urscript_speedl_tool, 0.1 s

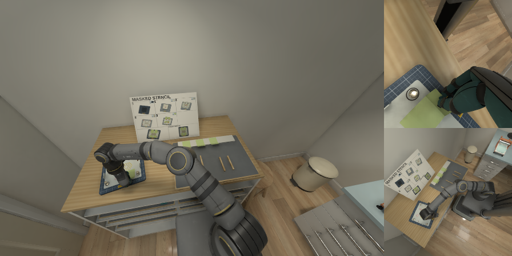R -318 628 302, -17 89 42, 35 45 -82, 0, tips 13 35 104, 18 44 105, 3 44 105. Base. Camera 659, 0 68 74, 100 0 0

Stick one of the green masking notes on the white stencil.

speedl(in_tool([-0.003, 0.011, 0.011, 0.00, 0.00, 0.00]), a=5)
rq_move(255)
set_thumb([0.000, 0.000, 0.000])
set_index([0.000, 0.000, 0.000])
set_middle([0.000, 0.000, 0.000])
set_base([0.000, 0.000, 0.00])
